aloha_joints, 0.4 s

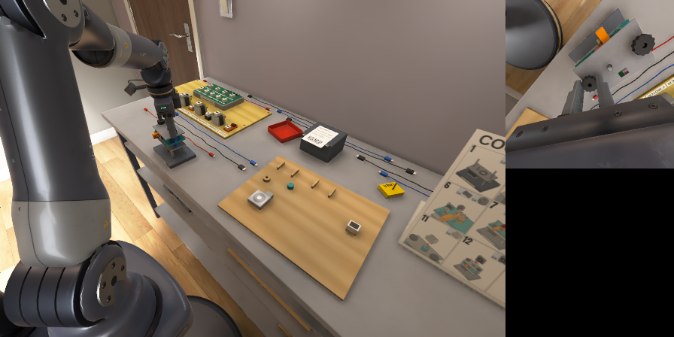R joints -35 34 77 0 69 -108, 457 277 123, 1 0 -100, 60 80 1, 23. Torso joints 438. Base. Camera 99 -297 522, 60 44 -67, 59 -81 0
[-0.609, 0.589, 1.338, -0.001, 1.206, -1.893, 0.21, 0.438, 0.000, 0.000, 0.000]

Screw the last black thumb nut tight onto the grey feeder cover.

[-0.609, 0.587, 1.338, 0.002, 1.209, -1.879, 0.35, 0.438, 0.000, 0.000, 0.000]
